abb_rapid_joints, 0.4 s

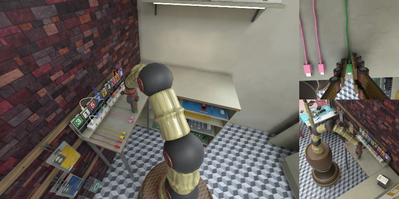R joints 9 16 29 87 0 48 133, 615 -89 19, 1 0 -100, 61 -79 1, 12. Torso joints 109. Base. Camera 43 146 763, 58 -39 -72, -56 -83 0
MoveAbsJ [8.8,16.0,29.2,86.6,0.2,47.5,133.4], vmax, fine, tool0;
g_MoveTo 12.0;
Set_torso [109.2];
Set_base [0.0,0.0,0.0];

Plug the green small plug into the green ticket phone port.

MoveAbsJ [8.9,15.2,28.8,86.8,0.0,48.3,133.4], vmax, fine, tool0;
g_MoveTo 0.0;
